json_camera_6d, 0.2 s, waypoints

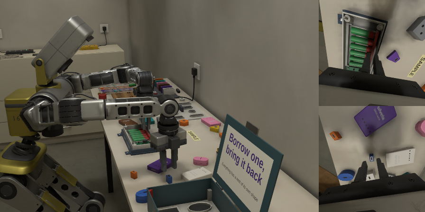R 32 198 1255, 3 95 30, 86 -17 47, 28. L -56 87 1623, 2 95 31, 97 -10 23, 10. Base. Camera 1430, -3 -95 -30
{"right": {"position": [0.032, 0.198, 1.255], "rotation": [-0.504, -0.250, 0.827, 0.863, -0.175, 0.474], "gripper": 0.028}, "left": {"position": [-0.056, 0.087, 1.623], "rotation": [-0.252, -0.290, 0.923, 0.967, -0.098, 0.234], "gripper": 0.010}, "base": [0.000, 0.000, 0.000]}

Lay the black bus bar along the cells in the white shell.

{"right": {"position": [0.032, 0.198, 1.255], "rotation": [-0.504, -0.250, 0.827, 0.863, -0.175, 0.473], "gripper": 0.028}, "left": {"position": [-0.059, 0.065, 1.643], "rotation": [-0.364, -0.276, 0.889, 0.931, -0.131, 0.341], "gripper": 0.010}, "base": [0.000, 0.000, 0.000]}
